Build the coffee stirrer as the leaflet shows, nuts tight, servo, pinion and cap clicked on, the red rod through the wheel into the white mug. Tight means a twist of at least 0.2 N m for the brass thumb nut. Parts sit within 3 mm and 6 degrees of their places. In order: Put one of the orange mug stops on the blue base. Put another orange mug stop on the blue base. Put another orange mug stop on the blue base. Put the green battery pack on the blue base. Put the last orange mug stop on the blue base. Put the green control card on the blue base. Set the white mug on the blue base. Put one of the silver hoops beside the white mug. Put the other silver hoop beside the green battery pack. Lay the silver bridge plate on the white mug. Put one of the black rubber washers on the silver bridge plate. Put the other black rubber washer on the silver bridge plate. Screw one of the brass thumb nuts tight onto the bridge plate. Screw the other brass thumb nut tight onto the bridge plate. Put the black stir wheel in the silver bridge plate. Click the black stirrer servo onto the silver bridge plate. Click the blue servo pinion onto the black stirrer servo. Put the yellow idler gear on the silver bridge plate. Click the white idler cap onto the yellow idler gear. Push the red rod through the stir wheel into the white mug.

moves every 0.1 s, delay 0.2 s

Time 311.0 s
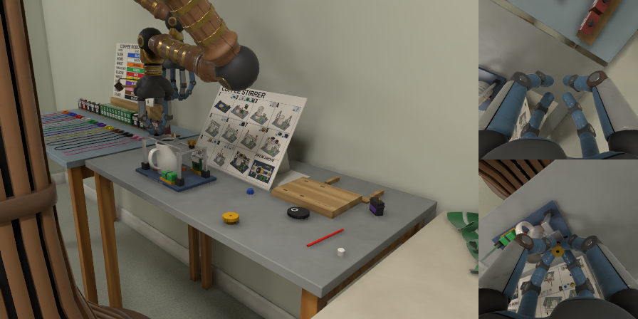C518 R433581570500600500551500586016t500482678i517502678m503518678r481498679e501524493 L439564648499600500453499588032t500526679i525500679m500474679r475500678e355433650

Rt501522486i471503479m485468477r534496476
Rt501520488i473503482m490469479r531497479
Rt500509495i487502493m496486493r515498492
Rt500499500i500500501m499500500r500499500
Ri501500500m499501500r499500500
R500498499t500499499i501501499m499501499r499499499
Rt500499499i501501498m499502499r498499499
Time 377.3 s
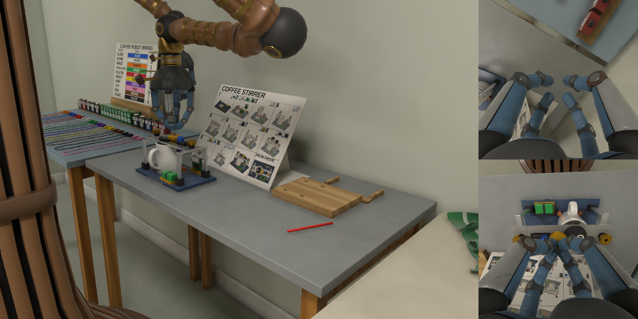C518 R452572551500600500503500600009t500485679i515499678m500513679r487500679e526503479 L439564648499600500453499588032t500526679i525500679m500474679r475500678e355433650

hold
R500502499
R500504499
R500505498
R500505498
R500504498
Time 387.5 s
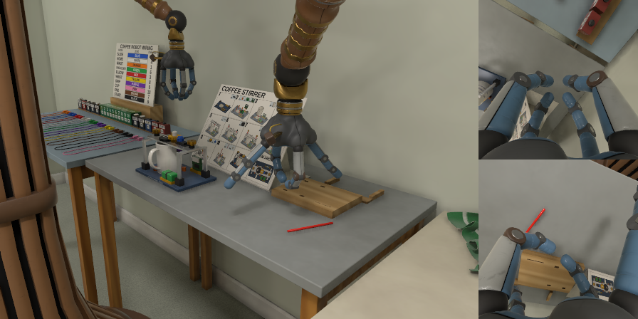C518 R533593476500600500469500595020t500481663i646500658m500520662r357500660e531460393 L440564647499600500453499588032t500526679i525500679m500474679r475500678e355434650

R513504487e488512486
R513504486500499500500e491509490
R513504486500498499500e497501496
R512505487500498499500
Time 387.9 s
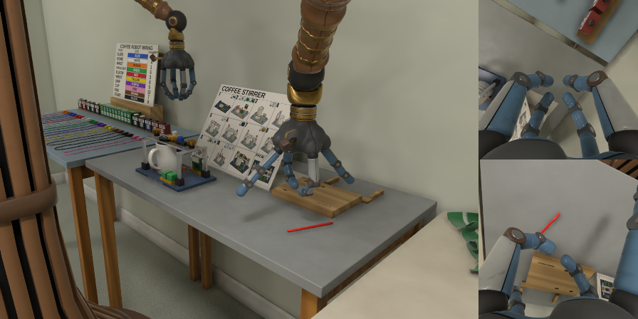C518 R540595470499600500467500594020t500481663i646500658m500520662r357500660e527461388 L440564648499600500453499588032t500526679i525500679m500474679r475500678e355434650

R511506489
R508506491500499500500
R504507494
R501508497
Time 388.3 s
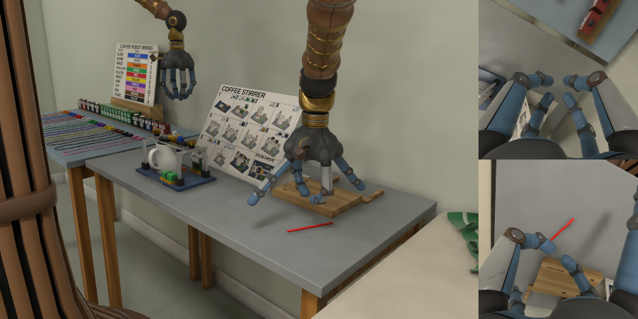C518 R546597465500600500465500594020t500481663i646500658m500520662r357500660e526461386 L440564648499600500453499588032t500526679i525500679m500474679r475500678e355434650

R500509499
R500508500
R500504500
hold
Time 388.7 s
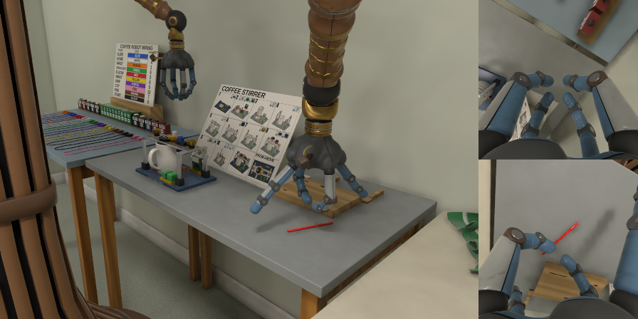C518 R547602464499600500464499593020t500481663i646500658m500520662r357500660e526463386 L440564647499600500453499588032t500526679i525500679m500474679r475500678e355434650

hold
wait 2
R498508502
R498517504500499499500e497522505
R499520505e491531502
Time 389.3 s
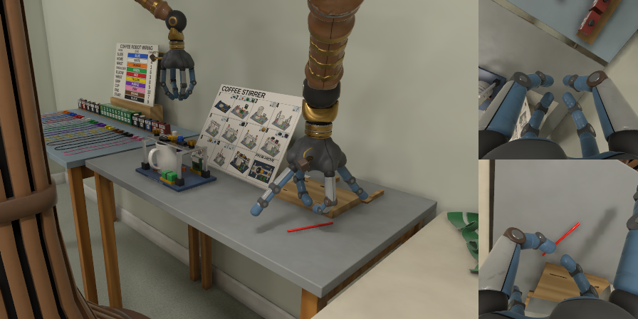C518 R547602464500600500464500593020t500481663i646500658m500520662r357500660e526464387 L440564648499600500453499588032t500526679i525500679m500474679r475500678e355434650

R500517503e493525503
R499514501e498516506
R498512500
R498512500
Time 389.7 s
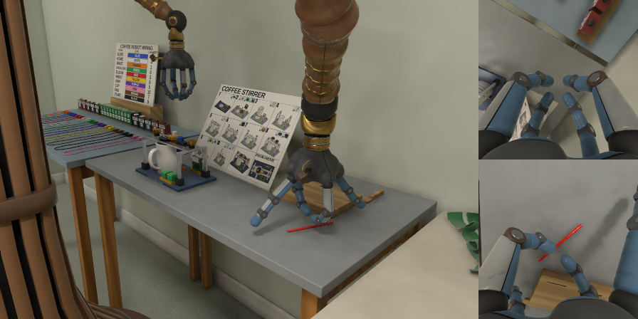C518 R547610466500600500463500593020t500481663i646500658m500520662r357500660e523474388 L440564648499600500453499588032t500526679i525500679m500474679r475500678e355433650

R499510500
R499505500
R499501500
hold
